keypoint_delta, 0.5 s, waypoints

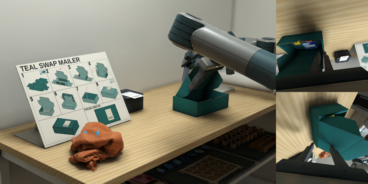R 237 440 1859, -21 58 -79, 53 -61 -59, 70. L 235 426 1716, -42 77 48, -74 2 -68, 14. Base. Camera 554, 0 26 97, 100 -1 0

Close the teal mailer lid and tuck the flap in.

R503508493501500504497509506 L451421458608553443597545436 B500500500
